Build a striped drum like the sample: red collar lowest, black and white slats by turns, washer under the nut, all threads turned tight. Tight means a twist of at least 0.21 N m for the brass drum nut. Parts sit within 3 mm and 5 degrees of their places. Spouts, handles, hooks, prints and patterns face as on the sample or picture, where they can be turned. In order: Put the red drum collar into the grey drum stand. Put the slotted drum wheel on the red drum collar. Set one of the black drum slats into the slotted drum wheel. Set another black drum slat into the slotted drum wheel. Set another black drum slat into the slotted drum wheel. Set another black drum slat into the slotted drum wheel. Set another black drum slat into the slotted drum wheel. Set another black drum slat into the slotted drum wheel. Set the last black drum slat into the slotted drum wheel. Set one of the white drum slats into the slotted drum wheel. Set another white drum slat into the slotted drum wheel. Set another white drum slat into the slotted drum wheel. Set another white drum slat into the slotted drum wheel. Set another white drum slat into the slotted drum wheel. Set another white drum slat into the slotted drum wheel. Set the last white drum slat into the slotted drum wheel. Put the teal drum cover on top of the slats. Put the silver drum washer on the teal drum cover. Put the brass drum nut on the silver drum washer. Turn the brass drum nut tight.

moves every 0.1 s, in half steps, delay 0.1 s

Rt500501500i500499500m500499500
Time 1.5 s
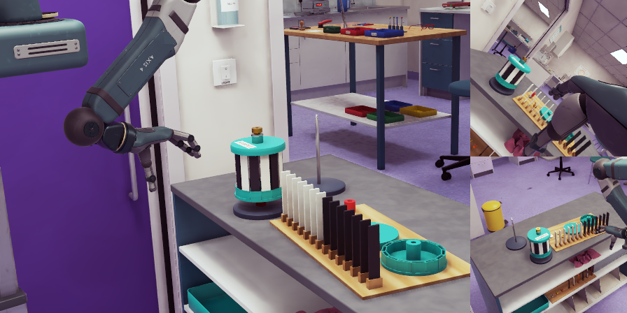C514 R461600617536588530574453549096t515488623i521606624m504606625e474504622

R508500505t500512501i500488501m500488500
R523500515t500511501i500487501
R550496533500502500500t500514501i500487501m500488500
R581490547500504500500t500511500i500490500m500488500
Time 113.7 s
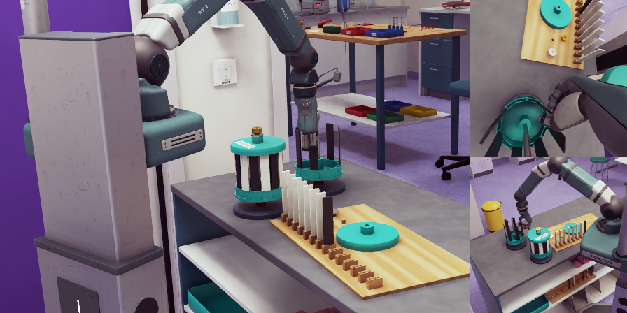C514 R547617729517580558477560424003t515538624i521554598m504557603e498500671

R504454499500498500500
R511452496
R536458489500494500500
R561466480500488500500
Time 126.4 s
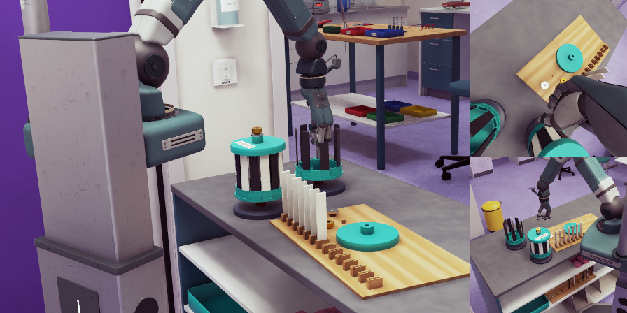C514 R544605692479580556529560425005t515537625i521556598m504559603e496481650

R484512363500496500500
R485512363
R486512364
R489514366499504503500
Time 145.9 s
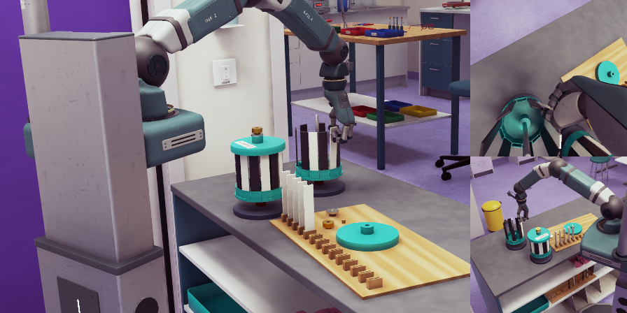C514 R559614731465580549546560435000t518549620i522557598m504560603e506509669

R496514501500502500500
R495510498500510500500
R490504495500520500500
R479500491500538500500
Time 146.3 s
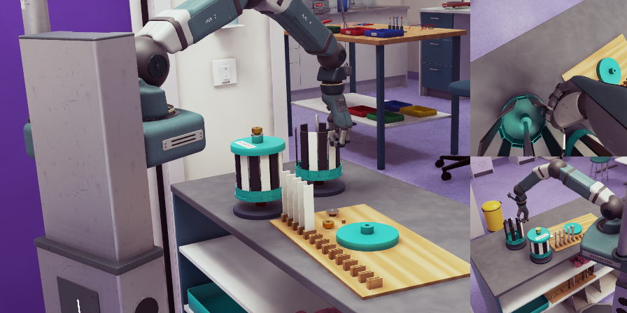C514 R558616731466580550545560434000t517549620i522557598m504560603e506510670

R470500488500556500500
R464498490500566500500
R464498494500570500500
R465500498500568500500
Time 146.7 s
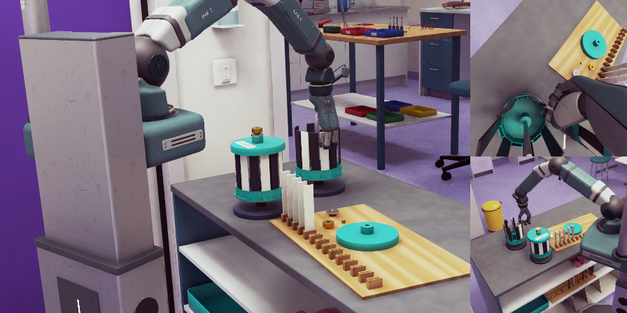C514 R554616730486580559519560423000t517549620i522557598m504560603e502504669

R469500503500562500500
R476500505500548500500t501506497
R484500504500530500500
R494500500498514501500t501504498
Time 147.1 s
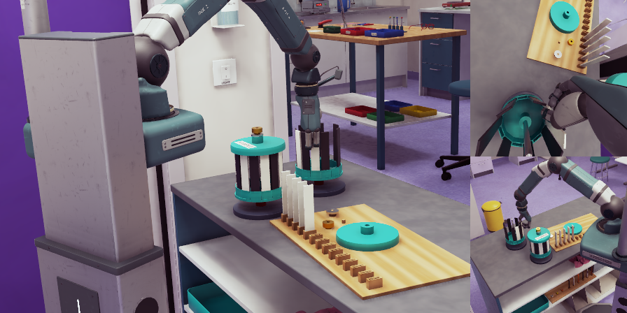C514 R548616730513580559483561422000t517549620i522557598m504560603e498500671

hold
R500500500500500500500
Rt501505498
R500500500
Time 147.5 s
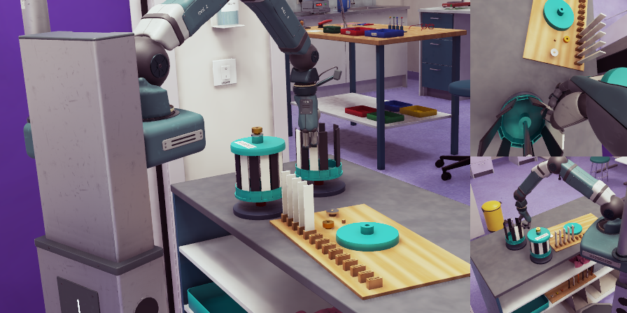C514 R547616730515580558480560423000t518549620i522557598m504560603e497500671

hold
hold
hold
Rt498491503m500499500
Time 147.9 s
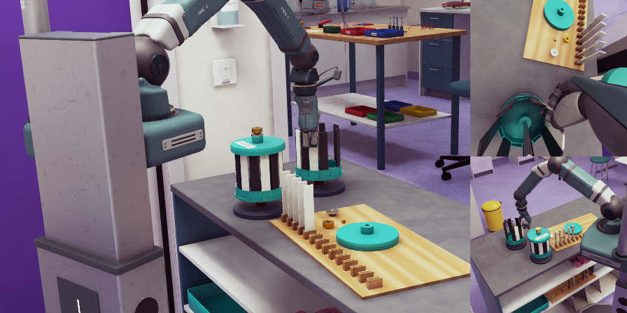C514 R547616730515580558480560423000t518549620i522557598m504560603e497500671

Rm500499500
Rt499491503m500501500
Rt499491503m500501500
R500500500t499495502i500501500
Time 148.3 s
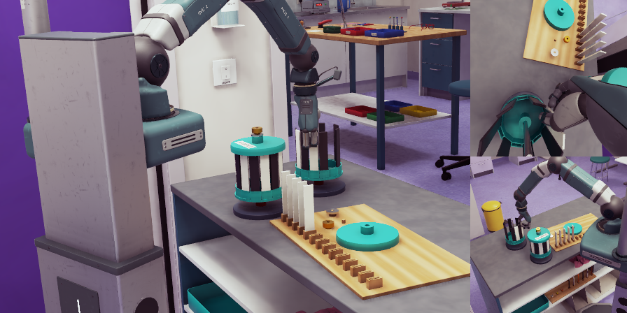C514 R547616730515580558480560423003t516541623i521557598m504560603e497500671

Rt499498501
hold
hold
hold
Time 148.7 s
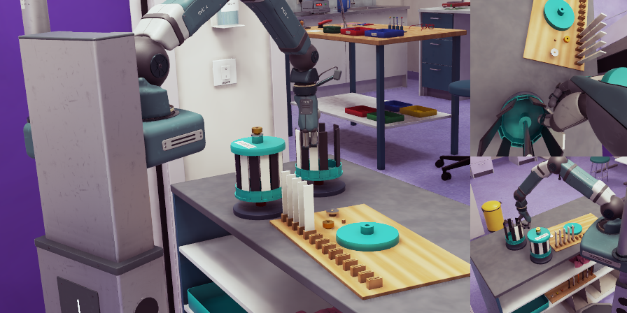C514 R547616730515580558480560423007t515537624i521558598m504560603e497500671

R500482500t500501500
R500464500
R495448498500498500500
R490444491500494500500
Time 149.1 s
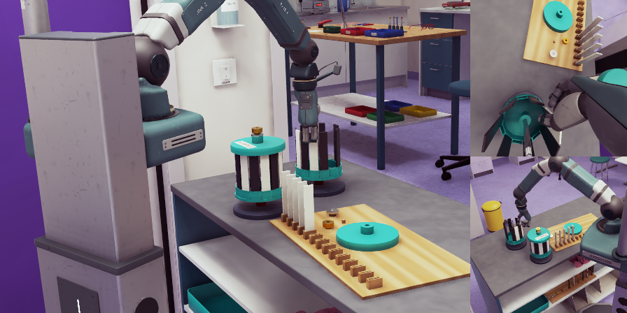C514 R547611730515580558480560423006t515538624i521558598m504560603e497498670

R487458481500490500500
R485480465500484500500
R484500433500478500500
R484510404500472500500
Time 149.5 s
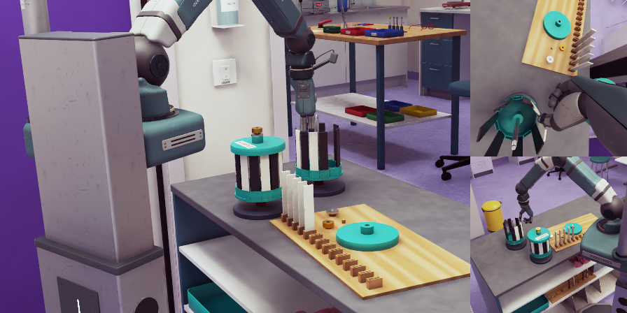C514 R544604725510580560487560421006t515538624i521558598m504560603e494490666

R482516381500470500500
R483520372498470501500
R485524367498470501500
R485524367498472501500
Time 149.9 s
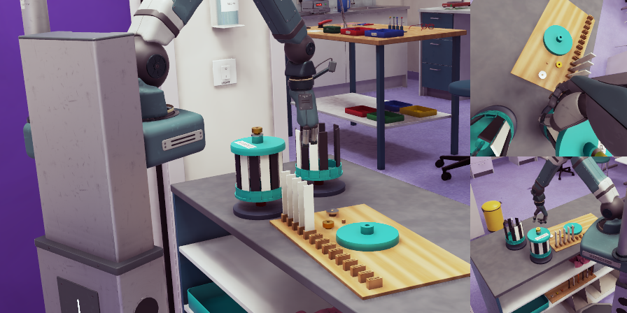C514 R540608700497580560504560420006t515538624i521558598m504560603e493482655

R485524367500476500500
R486524369500478500500
R486522369498480501500
R486520371499482503500
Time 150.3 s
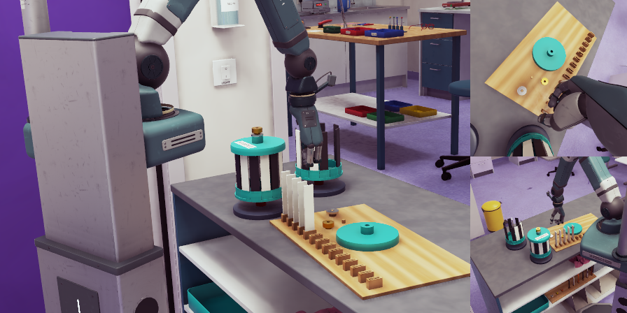C514 R537612676488580559517560422006t515538624i521558598m504560603e496477643

R490514380500486500500
R492510396500490500500
R494508426500494500500
R498508454
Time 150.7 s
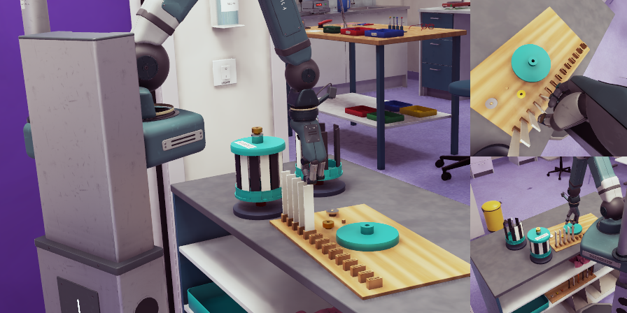C514 R534615649481580557525560424006t515538624i521558598m504560603e499475631

R501506480500498500500
hold
R500500500
hold
R500502500
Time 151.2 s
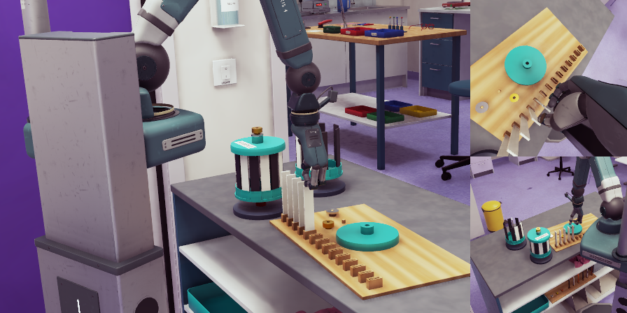C514 R534616645481580557526560425006t515538624i521558598m504560603e500476628

R502512499
R501524497501502502500
R499534498
R498540501500500500500
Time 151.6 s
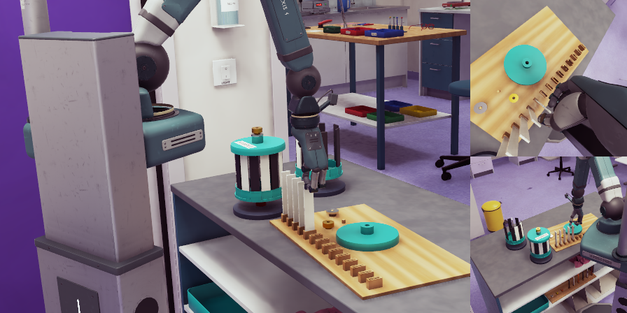C514 R534619645481580557526560424006t515538624i521558598m504560603e502477628

R500538504
R500530504
R499516503
hold
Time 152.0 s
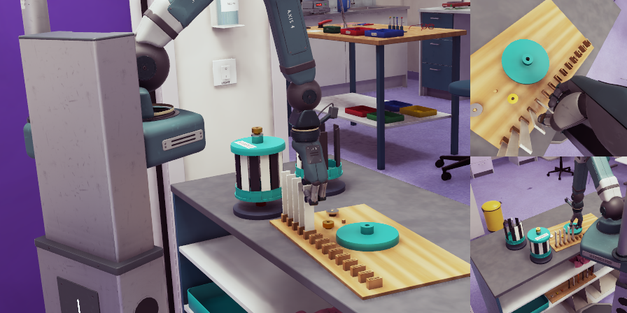C514 R534626645480580557525560424006t515538624i521558598m504560603e508483630

hold
hold
Rt501507498
Rt501509497
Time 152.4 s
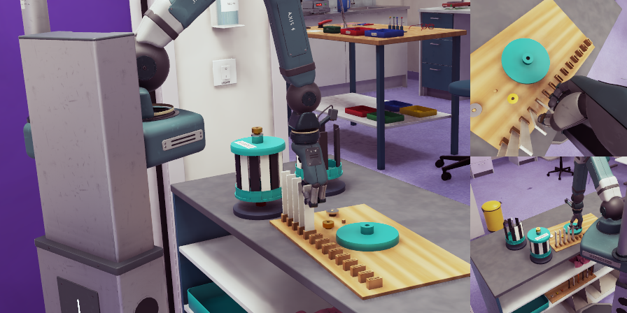C514 R534627645481580557526560424006t515538624i521558598m504560603e508483630

Rt501509497
Rt501509496
Rt502509496
Rt502508496
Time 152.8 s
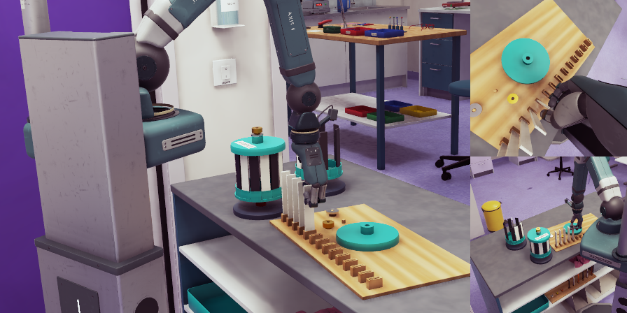C514 R534627645481580557526560424000t517548621i521558598m504561603e508483630

Rt502508496m500499500
Rt502508496i500499500
Rm500499500
hold
Rt501506497
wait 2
R500490500
R501478502
R506462500
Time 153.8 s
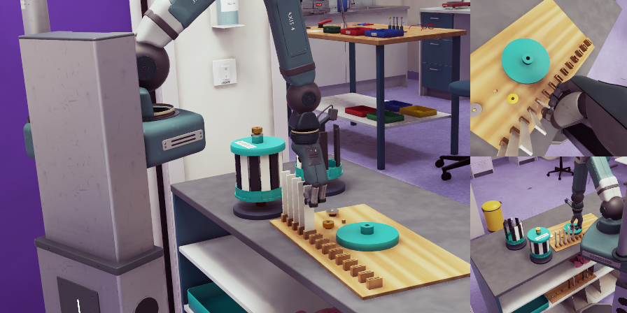C514 R534626645481580557526560424000t518550619i522558598m504561603e508483630

R515450501
R532452505500502500500
R546462519t502506497
R552472553500496500500t503506497
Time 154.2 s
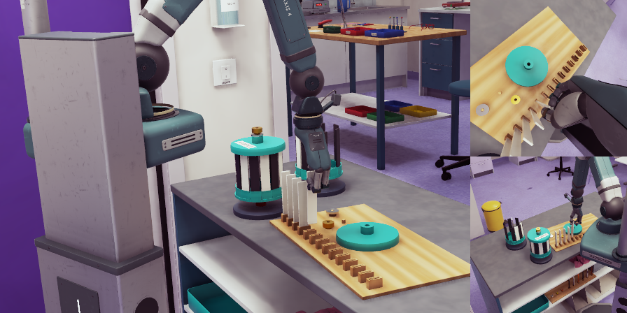C514 R537617646481580557525560424000t518550619i522558598m504561603e502477628

R550478590500488500500
R545484616500484500500
R543488627500482500500
R540490630500482500500t501505497
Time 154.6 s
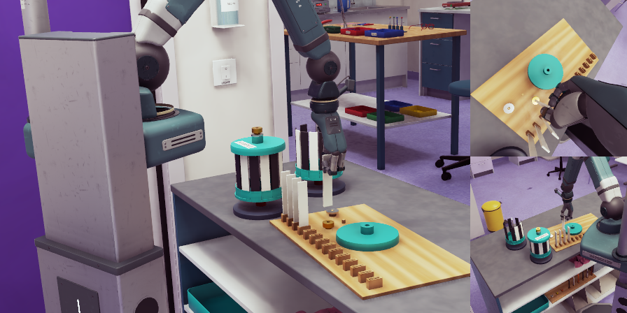C514 R547613662477580556530560426000t519550619i522558598m504561603e502479635

R538492633500484500500
R536492632500486500500
R534492632502488499500
R534492632501490497500
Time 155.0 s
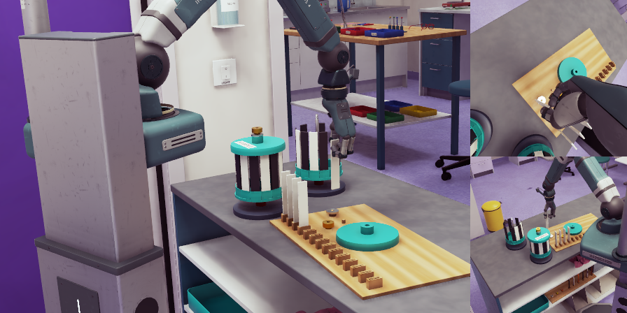C514 R555611689470580552538560430000t520550619i522558598m504561603e504487649

R533492631501492497500
R529490619502494499500
R524488606502494499500
R509492578502494499500
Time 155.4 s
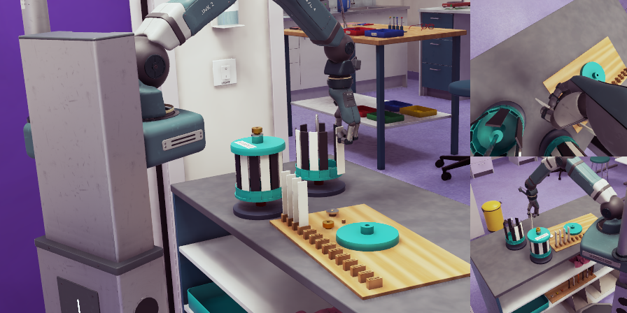C514 R562609716467580550543560433000t520550619i522558597m504561603e506499661

R495498551502496499500
R492500524
R498500507500498500500
R502500499
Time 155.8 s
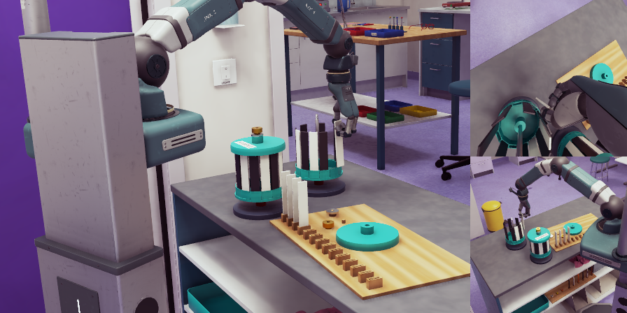C514 R562608728466580549545560434000t520550619i522558597m504561603e506505667

R502500499502500499500
hold
hold
R489502506500498500500
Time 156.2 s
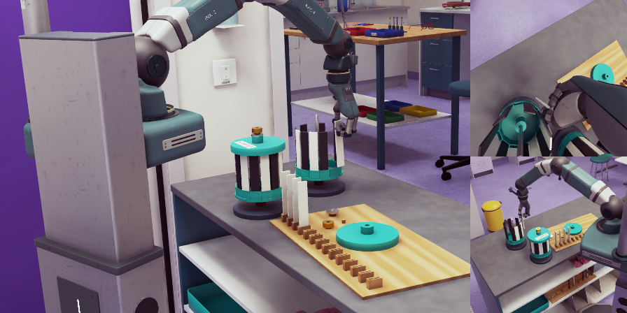C514 R562608728466580550546560434000t520551619i522558597m504561603e506505667

R480506514
R473506520500496500500
R475506520
R485506512
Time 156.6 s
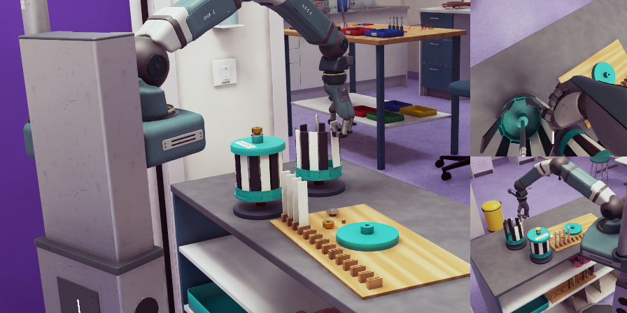C514 R559609730465580549547560435000t520551619i522558597m504561603e505505668

hold
R500506500
R502510499
R502514499
